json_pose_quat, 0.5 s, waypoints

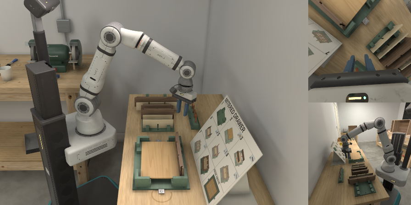R 376 -375 975, -5 4 -100, -19 98 5, 30. Camera -509 -1266 1717, 55 68 -48, 78 -62 1
{"arm": {"position": [0.376, -0.375, 0.975], "rotation": [0.022, 0.098, -0.995, -0.022], "gripper": 0.030}}

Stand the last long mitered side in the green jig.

{"arm": {"position": [0.438, -0.215, 0.969], "rotation": [-0.049, -0.148, -0.982, 0.110], "gripper": 0.033}}
